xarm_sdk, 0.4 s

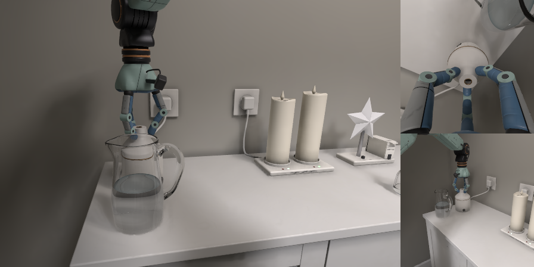R 558 242 137, -1 -1 -100, 0 100 -1, 34, tips 0 -23 146, 23 13 146, -22 13 146. Camera -41 237 294, 94 -21 -27, -22 -98 2
arm.set_servo_cartesian([557.8, 242.1, 137.2, -179.5, -0.3, 179.9])
arm.set_gripper_position(204)
arm.move_thumb(0.0, -23.5, 146.0)
arm.move_index(22.7, 12.6, 146.1)
arm.move_middle(-22.3, 12.6, 146.2)

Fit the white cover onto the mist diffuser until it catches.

arm.set_servo_cartesian([557.5, 242.8, 133.1, -179.3, -0.6, 179.9])
arm.set_gripper_position(251)
arm.move_thumb(0.0, -28.4, 146.0)
arm.move_index(26.8, 15.1, 146.3)
arm.move_middle(-26.4, 15.2, 146.3)
